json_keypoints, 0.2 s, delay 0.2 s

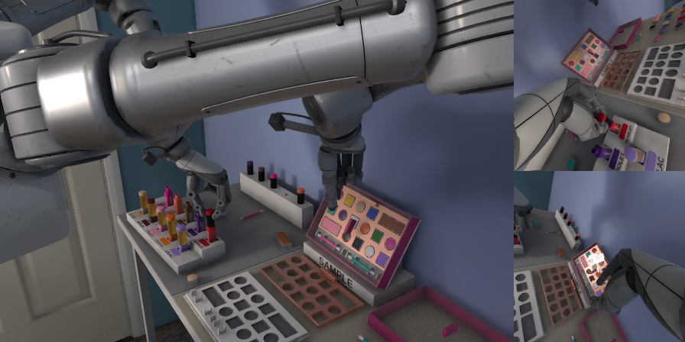R 524 -260 250, 0 0 -100, 92 39 0, 14, tips 15 30 134, 16 72 136, 7 47 80, -11 43 71. L 495 63 116, 1 2 -100, -66 75 1, 10, tips 16 -36 134, 26 -63 136, 7 -61 135, -11 -47 60. Camera -79 -683 614, 64 66 -39, 71 -71 -3
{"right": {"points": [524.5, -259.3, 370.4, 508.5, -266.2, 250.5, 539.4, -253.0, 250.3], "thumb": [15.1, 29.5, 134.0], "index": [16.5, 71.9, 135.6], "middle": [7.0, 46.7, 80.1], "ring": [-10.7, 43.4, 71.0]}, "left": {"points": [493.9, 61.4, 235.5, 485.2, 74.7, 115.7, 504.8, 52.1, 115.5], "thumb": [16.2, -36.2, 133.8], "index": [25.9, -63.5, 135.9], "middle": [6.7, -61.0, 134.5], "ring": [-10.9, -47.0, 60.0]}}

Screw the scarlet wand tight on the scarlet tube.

{"right": {"points": [524.9, -259.1, 370.2, 509.0, -265.9, 250.3, 539.6, -252.8, 250.1], "thumb": [14.6, 29.2, 134.0], "index": [16.1, 71.3, 135.6], "middle": [6.9, 46.6, 79.7], "ring": [-10.7, 43.5, 70.7]}, "left": {"points": [494.9, 64.2, 235.2, 496.8, 74.3, 115.2, 493.6, 54.6, 115.2], "thumb": [16.2, -52.1, 128.9], "index": [23.4, -51.4, 131.7], "middle": [6.6, -57.1, 133.0], "ring": [-10.9, -46.3, 60.4]}}
